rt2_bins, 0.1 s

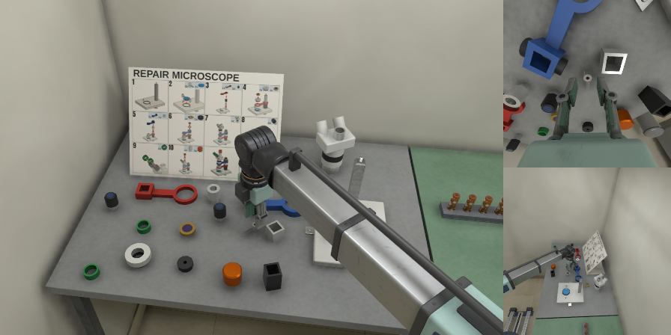R 564 -594 53, 0 0 -100, -68 73 0, 34. Base. Camera 486 142 891, 9 -73 -67, -99 -12 1

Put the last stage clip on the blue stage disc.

0 128 128 122 128 128 126 165 128 128 128
